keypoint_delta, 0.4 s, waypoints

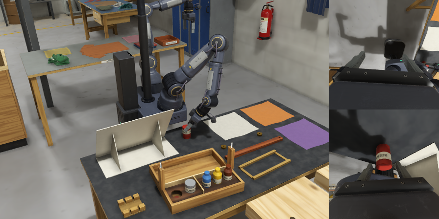R 95 981 1587, -54 82 20, -35 0 -94, 68. L 145 577 2230, 0 100 0, 40 0 -92, 110. Base. Camera 1060, -2 48 88, 100 4 0

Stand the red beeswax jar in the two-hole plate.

R492513504 B500500500
